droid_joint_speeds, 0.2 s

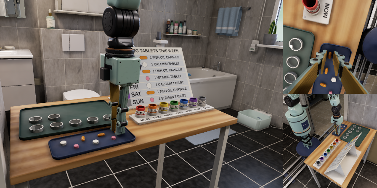R joints -7 43 125 0 12 -87, 642 79 30, 0 0 -100, -100 -7 0, 23. Torso joints 151. Camera 52 356 356, 81 -50 -30, -51 -86 6

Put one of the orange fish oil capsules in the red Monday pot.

[0.00, 0.01, -0.01, 0.00, 0.00, 0.00, 0.87, 0.000]
